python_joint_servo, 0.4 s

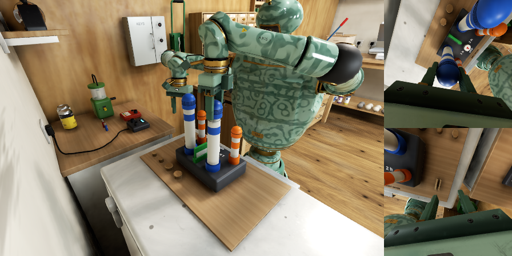R joints 116 70 -97 131 131 -108 76, 394 -281 161, 8 3 -100, 34 -94 0, 48. L joints 119 6 -85 67 152 -129 30, 521 1 282, 0 -1 -100, -99 -16 0, 47. Torso joints 284. Camera 940 298 516, -64 -59 -49, -67 74 -4
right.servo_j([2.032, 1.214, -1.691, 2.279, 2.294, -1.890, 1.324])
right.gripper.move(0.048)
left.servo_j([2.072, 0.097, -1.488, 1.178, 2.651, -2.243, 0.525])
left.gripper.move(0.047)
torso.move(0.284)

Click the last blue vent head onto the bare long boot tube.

right.servo_j([2.030, 1.212, -1.691, 2.275, 2.294, -1.889, 1.322])
left.servo_j([2.041, 0.107, -1.486, 1.204, 2.610, -2.218, 0.519])
left.gripper.move(0.037)
